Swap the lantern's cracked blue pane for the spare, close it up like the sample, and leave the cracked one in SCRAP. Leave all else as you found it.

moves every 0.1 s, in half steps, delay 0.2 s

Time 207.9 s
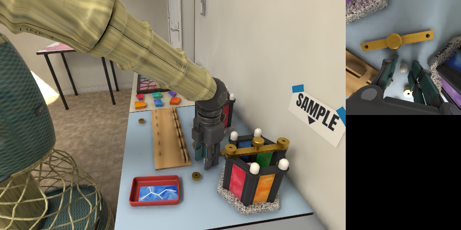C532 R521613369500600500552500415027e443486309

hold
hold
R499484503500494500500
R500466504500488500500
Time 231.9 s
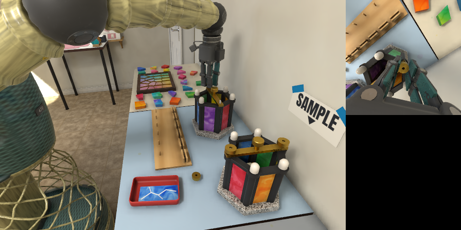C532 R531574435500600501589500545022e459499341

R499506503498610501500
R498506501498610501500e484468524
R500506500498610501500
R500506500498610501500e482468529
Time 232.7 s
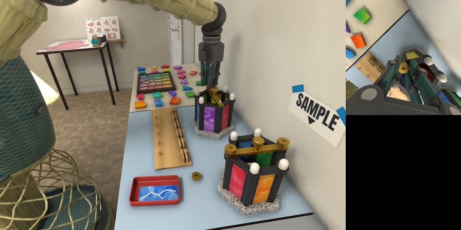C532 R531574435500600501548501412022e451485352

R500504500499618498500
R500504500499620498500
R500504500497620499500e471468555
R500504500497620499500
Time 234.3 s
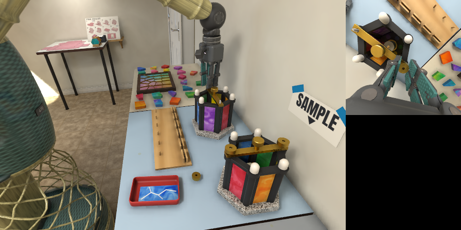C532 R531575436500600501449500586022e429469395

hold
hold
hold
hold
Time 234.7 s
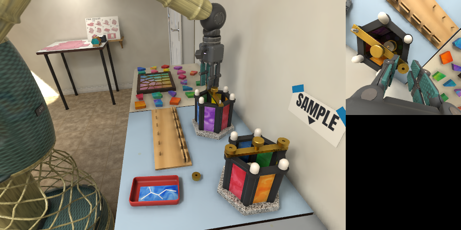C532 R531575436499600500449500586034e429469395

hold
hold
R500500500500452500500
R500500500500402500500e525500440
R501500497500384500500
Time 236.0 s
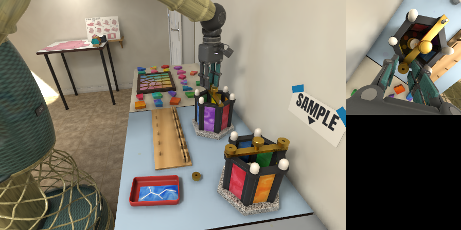C532 R531575436500600500436499423034e443475366

R500502500503382501500e529534449
R498498501501384502500
R500500500500388500500e525536461
R500500500500388500500
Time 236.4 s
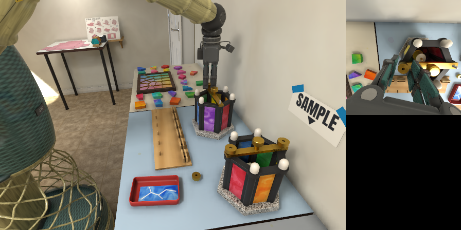C532 R531575435500600500508500400034e449482355

R500500500500388500500e525538466
R499500503501390502500
R498502501501392502500
R500500500500392500500e518534475
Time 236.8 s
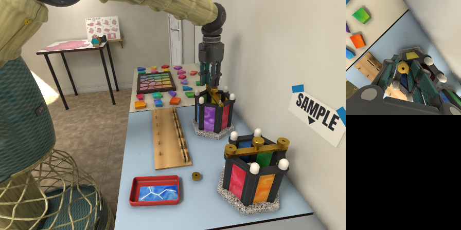C532 R531574435500600500580500440034e454490348

R500498500500392500500
R500500500500394500500e518534480
R500500500500394500500
R498500501501394502500e515532483
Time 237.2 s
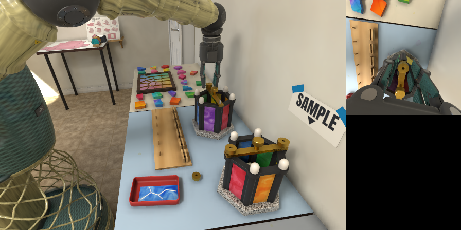C532 R531574435500600500596500527034e458497343

R498500501501392502500
R500502500500392500500e514532486
R500500500500394500500
R499500503501394502500e511530489
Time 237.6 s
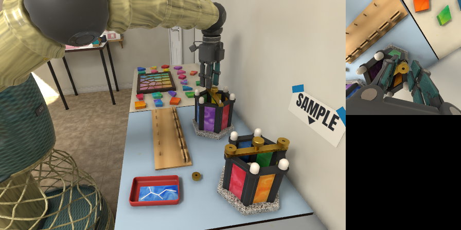C532 R531574435500600500547500588034e460503339

R499498503501394502500
R500500500500396500500e511528489
R500498500500398500500
R500500500501398502500e508524492
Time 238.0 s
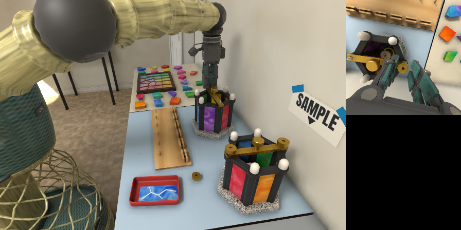C532 R531574435500600500480500598034e463509337

R500500500500410500481
R500500500500448500500
hold
hold
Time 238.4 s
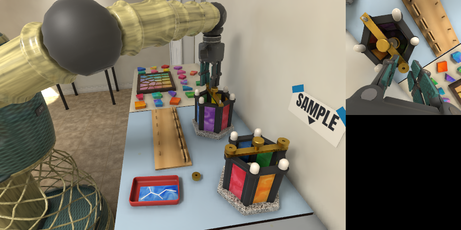C532 R531574435500600500421500561024e464513336

hold
hold
R500500500500542500500e498496501
R500500500500586500500
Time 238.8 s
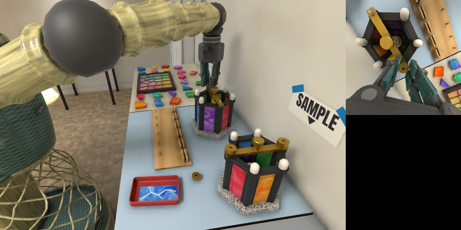C532 R531574435500600500421500561023e464513336

R500500500499602498500e492478506
R498500501499602498500
R500500500499604498500e492476508
R500500500498606501500
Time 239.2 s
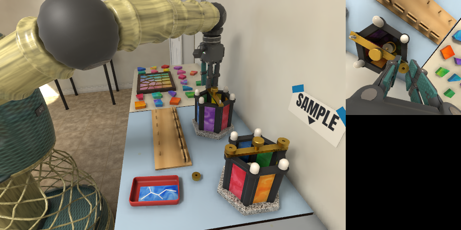C532 R531574435500600500478500598023e462509337

R500500500498606501500e490474513
R498500501499606498500
R498500501499608498500e488470514
R500500500497608499500
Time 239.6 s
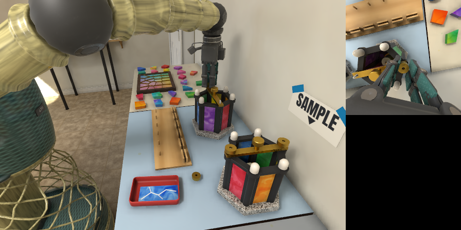C532 R531574435500600501563499578023e460503339

R500500500498606501490e488472518
R500500500498606501500
R500500500498608501500e485468521
R498500501497608499500
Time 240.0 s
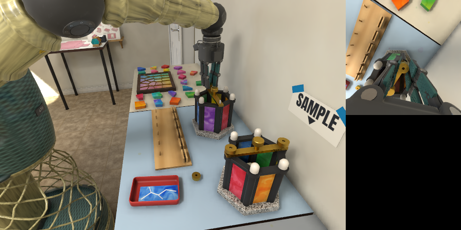C532 R531574435500600501598500518023e457496343

R498500501497608499500e482468525
R500502500497608499500
R500502500500610500500
R500502500499612498500e480466530
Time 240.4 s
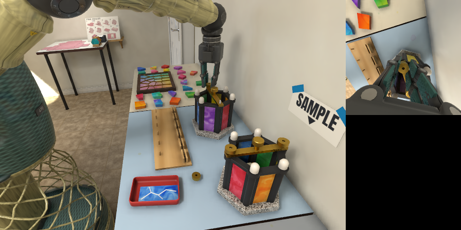C532 R531574435500600500581500441023e454489348

R500502500497612499500
R500502500498612501500
R500502500497614499500e474468541
R500502500497618499500
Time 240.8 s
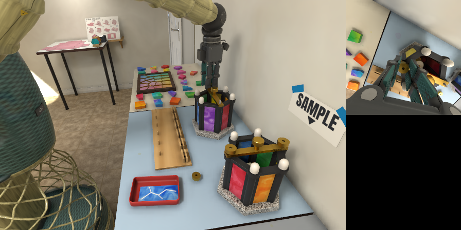C532 R531575435500600501509501400023e449482356

R500502500499618498500
R500502500497618499500e472470553
R500502500497618499500
R500502500498618501500
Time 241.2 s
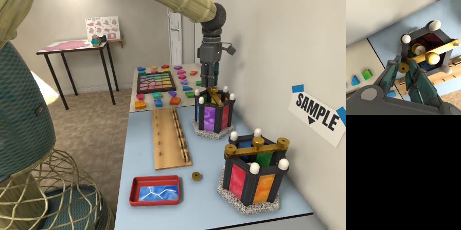C532 R531575436500600501429500430023e443475366

R500502500497618499500e470480562
R500502500497618499500
R500500500497618499500
R500500500497618499500e468490568
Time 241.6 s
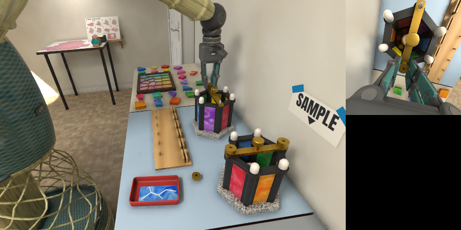C532 R531575436500600501402500522022e436470379

R500500500497618499500
R500500500499602498512
R500500500497558499500
hold
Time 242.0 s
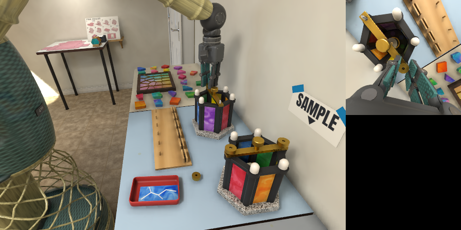C532 R531575436500600500447500585033e430469392

R500500500500502500500
hold
hold
R500500500500450500500e513500469
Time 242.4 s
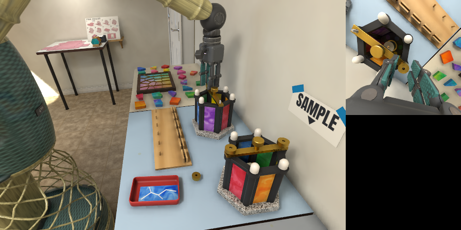C532 R531575436500600500450500586035e429469394

R500500500500400500500
R501500497500382500500e532504430
R500500500500382500500
R498500501501382502500e532514432
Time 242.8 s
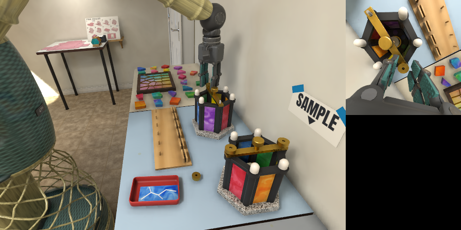C532 R531575435500600500410500544035e434469385

R498500501501384502500
R500500500501384502500e532522437
R500500500500382500500
R500500500500382500500e532528441
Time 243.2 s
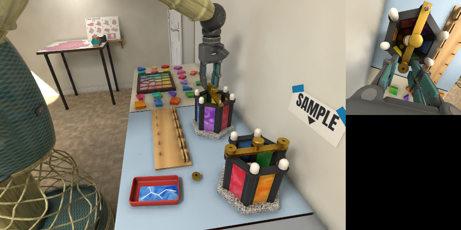C532 R531575436500600500409500458035e440473371

R498500501501382502500
R500500500501382502500
R500500500501382502500e528534454
R500500500500386500500
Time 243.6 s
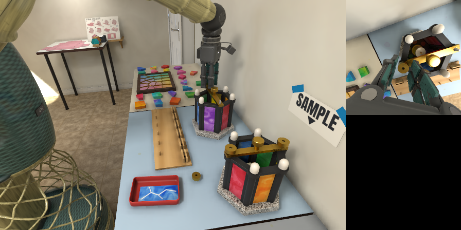C532 R531575435500600500476500403035e447479359

R500500500500388500500e526536459
R499500503501388502500
R501500502501388502500
R500502500500390500500e520536470
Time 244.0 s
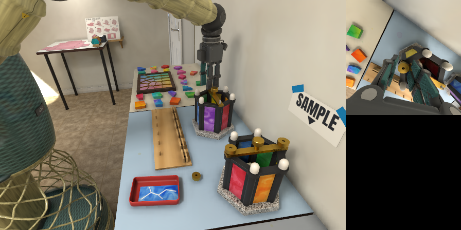C532 R531575435500600500557500418035e452487351

R498500501500390500500
R500500500501392502500
R500498500501394502500e517532478
R498500501500394500500
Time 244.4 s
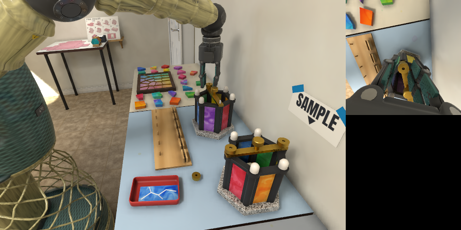C532 R531575435500600500599500487035e456494345

R500500500500394500500e516534480
R500500500500392500500
R500500500501392502500e515534483
R498500501501394502500
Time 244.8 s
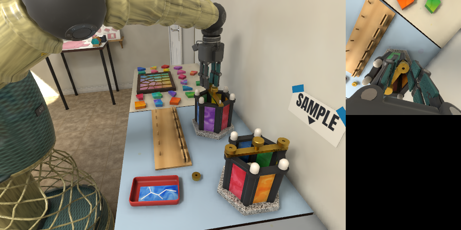C532 R531575435500600500571500570035e459501341

R498500501500394500500e512530488
R499500503500392500500
R500500500501394502500
R500500500501396502500e509526490
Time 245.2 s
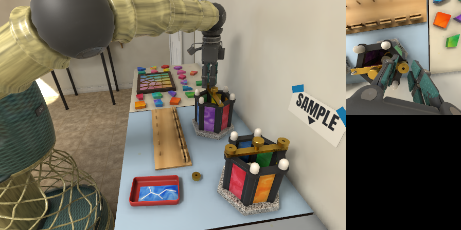C532 R531575435500600500509500600035e462507338

R500498500500398500500
R500500500500398500500e510526492
R500498500500410500481
R498500501501450502500
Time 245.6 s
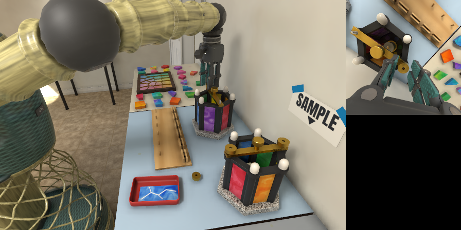C532 R531574435500600500436500577035e464512336

R499500503500484500500
hold
hold
hold
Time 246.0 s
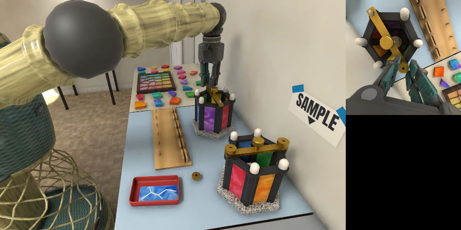C532 R531574435500600500420500560024e464513336

R500500500500544500500e498496501
R500500500500586500500
R500500500500602500500e492478506
R500500500499602498490
